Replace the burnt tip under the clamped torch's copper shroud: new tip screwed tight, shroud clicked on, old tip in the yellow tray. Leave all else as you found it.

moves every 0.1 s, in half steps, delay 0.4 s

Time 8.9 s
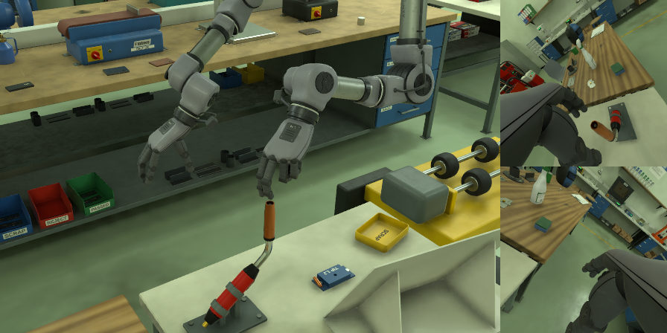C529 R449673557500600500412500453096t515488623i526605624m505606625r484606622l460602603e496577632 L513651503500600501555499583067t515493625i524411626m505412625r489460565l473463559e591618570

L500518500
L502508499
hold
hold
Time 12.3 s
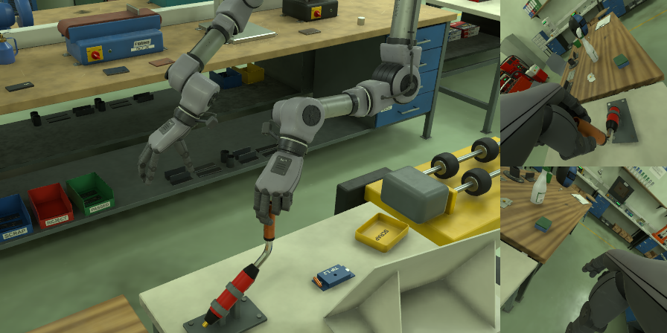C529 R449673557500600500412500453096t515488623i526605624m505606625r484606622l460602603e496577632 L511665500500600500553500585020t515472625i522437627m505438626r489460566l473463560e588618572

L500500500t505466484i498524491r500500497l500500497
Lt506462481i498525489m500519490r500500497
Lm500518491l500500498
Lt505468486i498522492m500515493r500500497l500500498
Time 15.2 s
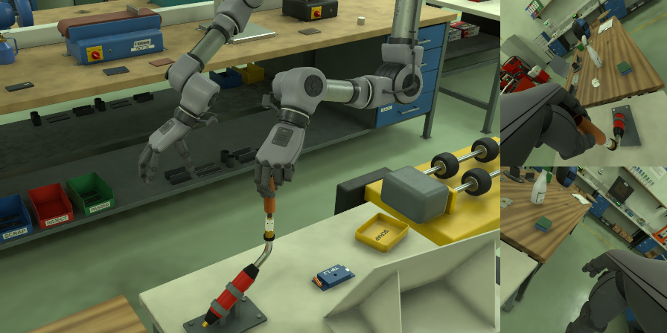C529 R450673557500600500412500453096t515488623i526605624m505606625r484606622l460602603e496577632 L511645501500600500550500587014t516470624i522438626m505443624r488457555l472460551e587617569

L496612555500490500500
L496620539500494500500t503478492m500505498
L498622526500496500500
L497626520
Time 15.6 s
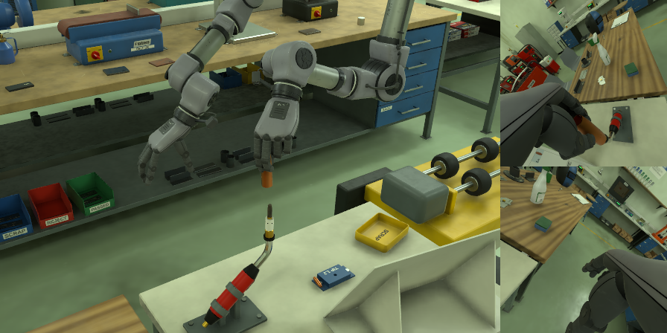C529 R449673557500600500412500453096t515488623i526605624m505606625r484606622l460602603e496577632 L509645515500600500535500594014t516469624i522438626m505443624r488457555l472460551e580620588

L500630516500498500500
L499628510
L498612505499498503500
L501598502
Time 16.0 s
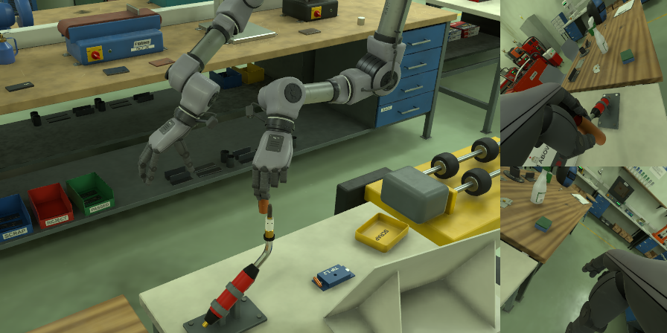C529 R450673557500600500412500453096t515488623i526605624m505606625r484606622l460602603e496577632 L509671523501600500530500595014t516469624i522438626m505443624r488457555l472460551e582621595

L500580500
L499562498
L501542497
L502528499
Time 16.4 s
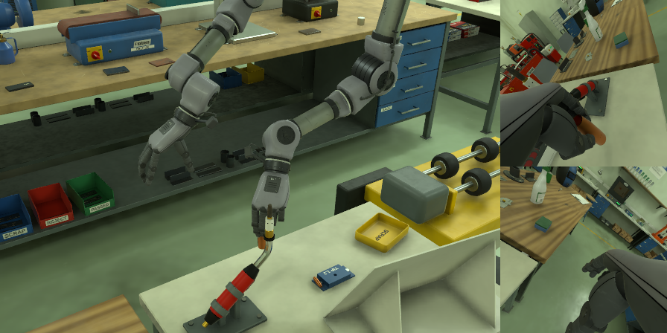C529 R450673557500600500412500453096t515488623i526605624m505606625r484606622l460602603e496577632 L508697525500600500529500596014t516469624i522438626m505443624r488457555l472460551e577620591

L500512500
hold
hold
L502508499499500503500
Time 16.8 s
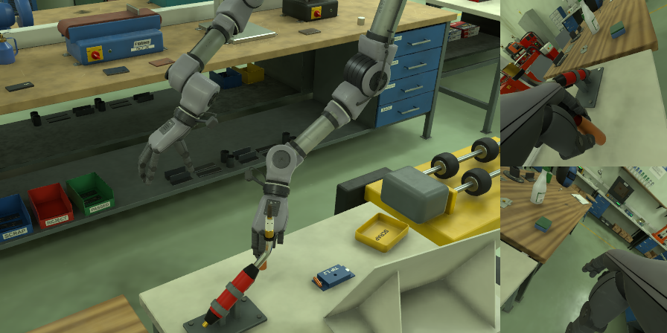C529 R450673557500600500412500453096t515488623i526605624m505606625r484606622l460602603e496577632 L508710525500600500529500596014t516469624i522438626m505443624r488457555l472460551e572618587

L504518498498500505500
L504518498498500505500t503479493m500504499
L502512499497500504500
L501510502497500504500
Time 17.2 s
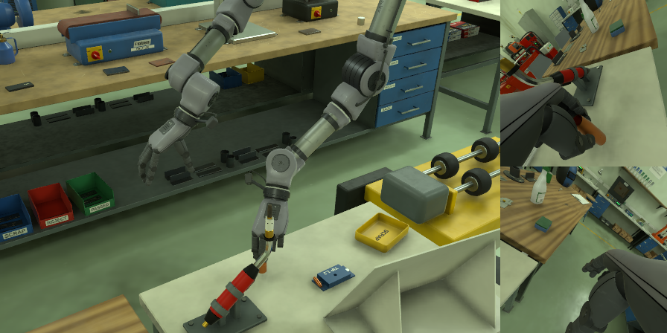C529 R450673557500600500412500453096t515488623i526605624m505606625r484606622l460602603e496577632 L508711525500600500529500596014t516469624i522438626m505443624r488457555l472460551e572618586

L501508502
L502504499
L502502499
hold
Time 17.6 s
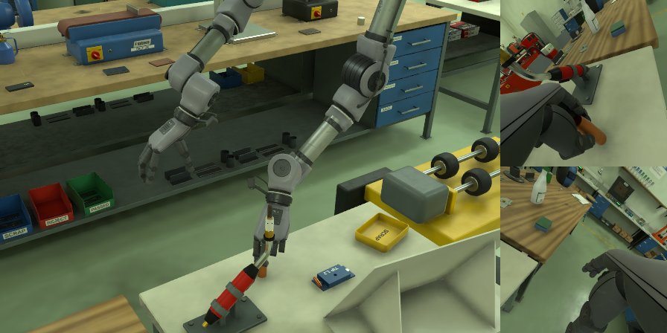C529 R450673557500600500412500453096t515488623i526605624m505606625r484606622l460602603e496577632 L509715525496600498529503596014t515469624i522438626m505443625r488457555l472460551e571618584

hold
Lt502489497i499510497m500502499
L501502502500498500500t500501500i500501500m500501500
Li500499500m500499500
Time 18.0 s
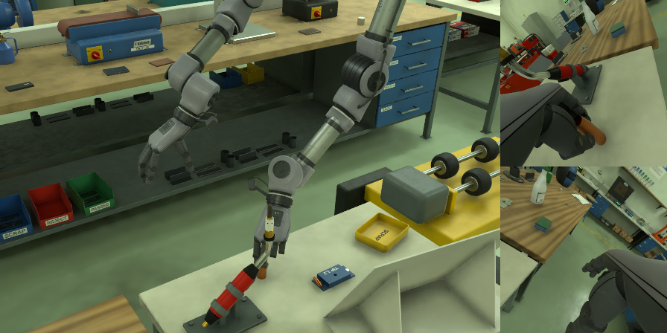C529 R450673557500600500412500453096t515488623i526605624m505606625r484606622l460602603e496577632 L509716525495600498529503596014t515470624i522438626m505443625r488457555l472460551e571618584

L500502500500500500500
L500502500500502500500t500500499i500499500m500498500
L500500500t500501500i500499500m500498500
Lt500504500i500495499m500494500r500500501
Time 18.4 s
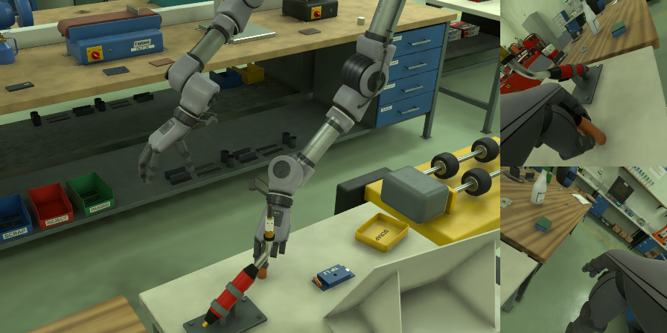C529 R449673557500600500412500453096t515488623i526605624m505606625r484606622l460602603e496577632 L509716525495600498528504596017t515472624i522437627m505442625r488457555l472460551e571618584

Lt500508500i501491499m500489500r500502505l500501504
Lt500507500i501493499m500490500r500501506l501503505
L500498500t500503500r500501505l501502506
L500484500t500499500i500500499r500501505l500501505
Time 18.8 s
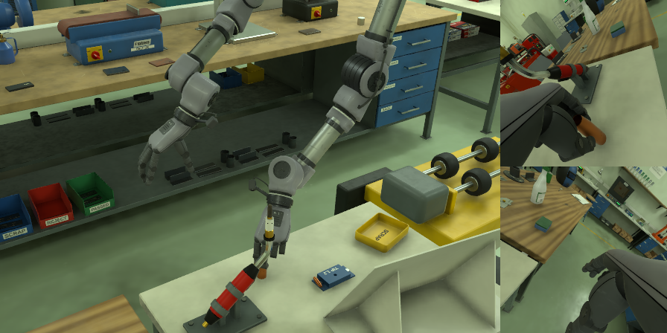C529 R450673557500600500412500453096t515488623i526605624m505606625r484606622l460602603e496577632 L509716525495600498529504596021t515473624i522435626m505439625r488457555l472460551e571618584

L500470500i500501500r500501505
L500454500r500501504l500500502
L503444501500502500500
L516440500500518500500
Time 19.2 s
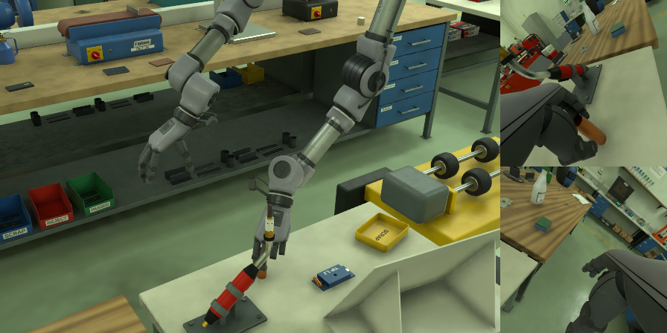C529 R450673557500600500412500453096t515488623i526605624m505606625r484606622l460602603e496577632 L509715525495600498529504596035t515479624i523428625m505430625r488459561l473462556e571618584

L531434499501536497500
L544424492501552497500
L543412487499564498500
L544400480499574498500
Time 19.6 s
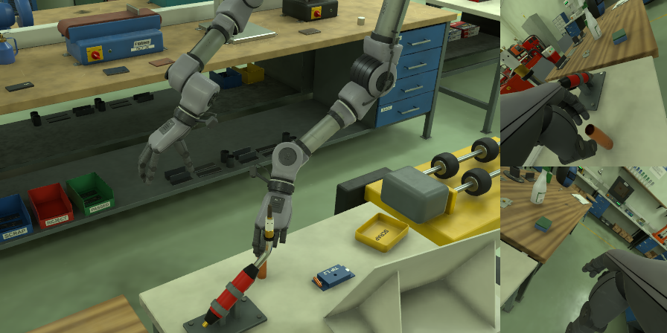C529 R449673557500600500412500453096t515488623i526605624m505606625r484606622l460602603e496577632 L509704525495600498531503595034t515478624i523429625m505429625r489460566l473462559e578620589

L539392476500580500500
L534384470500586500500
L526390465501586497500
L515398462501586497500
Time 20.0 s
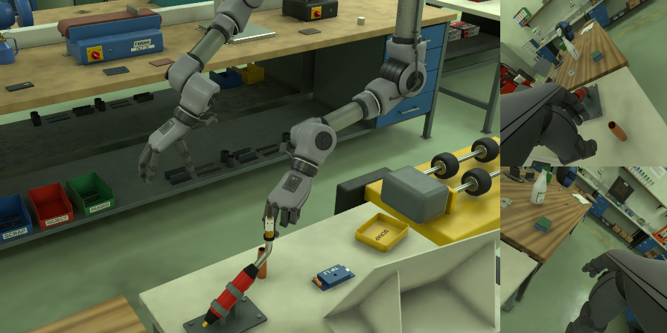C529 R450673557500600500412500453096t515488623i526605624m505606625r484606622l460602603e496577632 L520684523496600500572502569033t515478624i523429626m505429625r489460566l473462559e602621588

L509408458502584499500
L501420456501584497500
L493434454499582498500
L482452455500582500500
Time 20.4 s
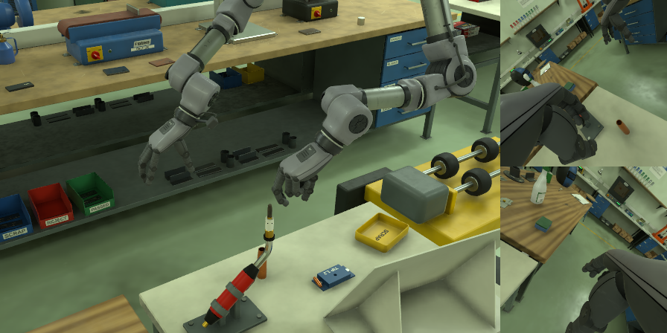C529 R450673557500600500412500453096t515488623i526605624m505606625r484606622l460602603e496577632 L526661517498600501599502511033t515478624i523429626m505429625r489460566l473462559e621609559

L473468455500584500500
L463492461500586500500
L455516468499584498500
L452534479499572498500
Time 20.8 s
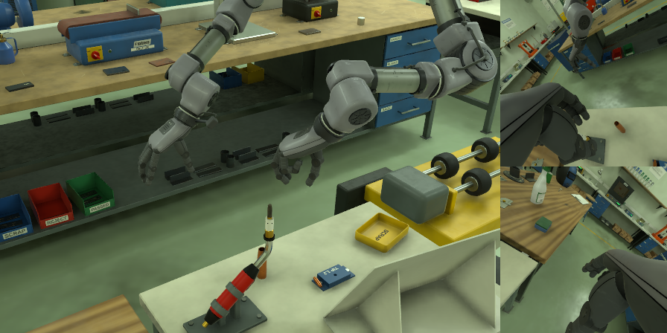C529 R450673557500600500412500453096t515488623i526605624m505606625r484606622l460602603e496577632 L526647509500600501590500457033t515478624i523429626m505429625r489460566l473462559e617598540

L452542488499560498500
L462546493498546496500
L478546498498526496500
L493542499499510498500
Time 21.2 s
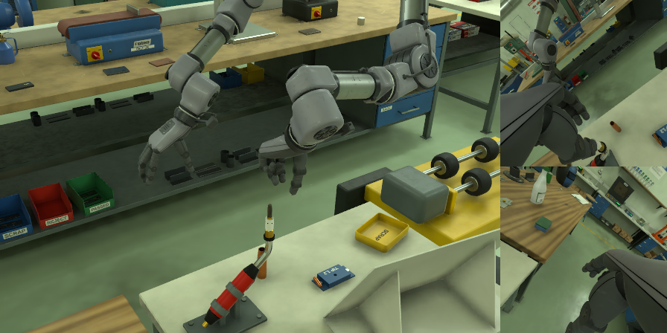C529 R449673557500600500412500453096t515488623i526605624m505606625r484606622l460602603e496577632 L516649501499600501541501409033t515478624i523429626m505429625r489460566l473462559e576597537

L500536500
L497524499497500499500
hold
hold
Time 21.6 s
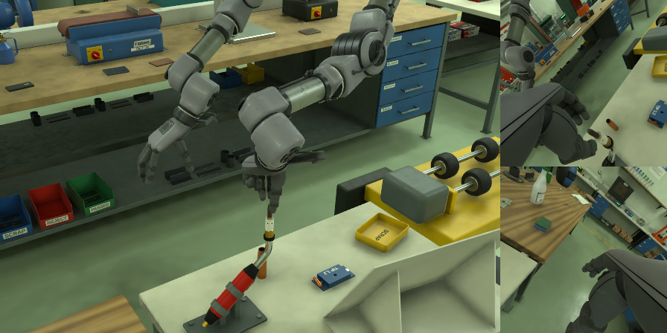C529 R449673557500600500412500453096t515488623i526605624m505606625r484606622l460602603e496577632 L511658500499600501520501402033t515478624i523429626m505429625r489460566l473462559e557590538

L502500499
hold
Lt500499500i500503500m500502500
Lt500496500i499506500m500505500
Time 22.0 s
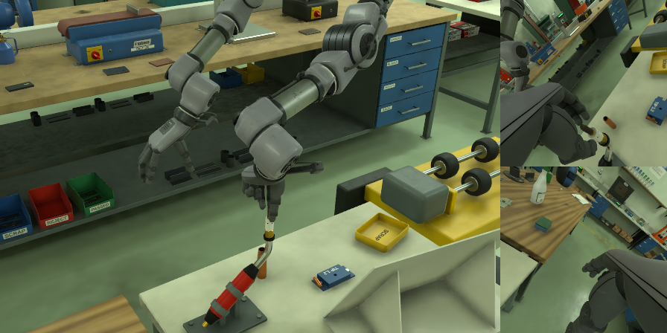C529 R450673557500600500412500453096t515488623i526605624m505606625r484606622l460602603e496577632 L511662500500600500519500402033t515477624i523429626m505429625r489460566l473462559e552585538

L498500501
Lt500496500i499506500m500505500
Lt500497500i499506500m500505500
Lt500497500i499506500m500505500
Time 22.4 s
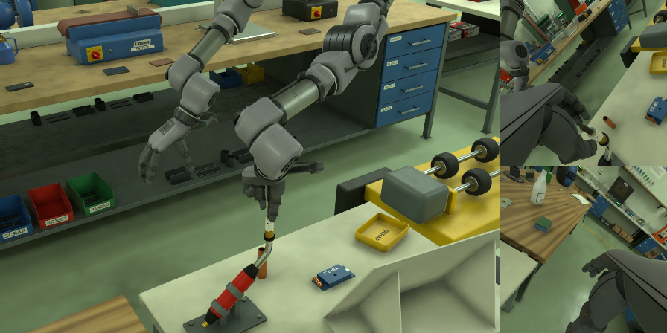C529 R450673557500600500412500453096t515488623i526605624m505606625r484606622l460602603e496577632 L511662500500600500519500402030t515476624i522432626m505431625r489460566l473462559e552586538

Lt500497500i499506499m500505500
Lt500496500i499506499m500505500
Lt500496500i499505500m500505500
Lt500496500i500502500m500505500
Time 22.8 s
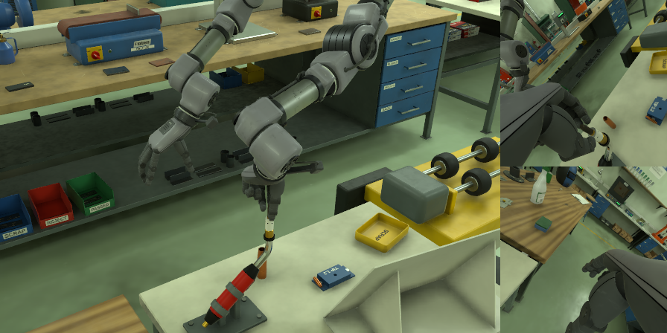C529 R450673557500600500412500453096t515488623i526605624m505606625r484606622l460602603e496577632 L511662500500600500519500402019t515472624i522439626m505438625r489460566l473462559e552586538

Lt500496500i500499500m500505500
Lt500496500m500505500
Lt500496500m500504500
Lt500496500
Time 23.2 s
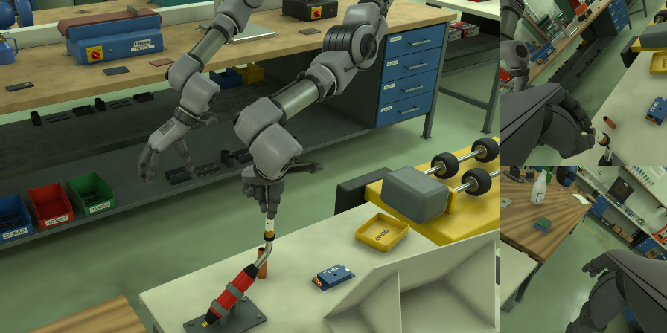C529 R450673557500600500412500453096t515488623i526605624m505606625r484606622l460602603e496577632 L511662500500600500519500402009t515468624i521444626m505444625r489460566l473462559e552586538

Lt500498499i500502499m500501499
Lt501484494i499509497m500508496r500500498l500500499
L500500500500492500500t503471486i499516493m500514491r500500497l500500497
L499500498500468500500t505465481i498519492m500516490
